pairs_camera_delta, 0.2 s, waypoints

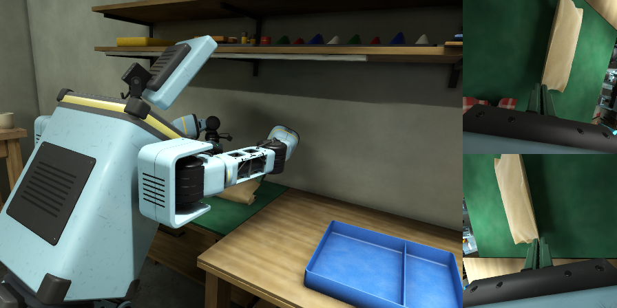R 121 111 1259, -44 89 13, 46 10 88, 3. L -81 66 1370, 6 99 -16, -46 -11 -88, 2. Base. Camera 513, 5 -96 -27

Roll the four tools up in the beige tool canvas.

R: position x=+0 y=+38 z=+14 rotation rx=-4.0 ry=-1.1 rz=-0.7 grip=+1 | L: position x=-1 y=+42 z=+16 rotation rx=+0.1 ry=-0.2 rz=+0.6 grip=-1 | base forward=+0 left=+0 turn_left=+0.0
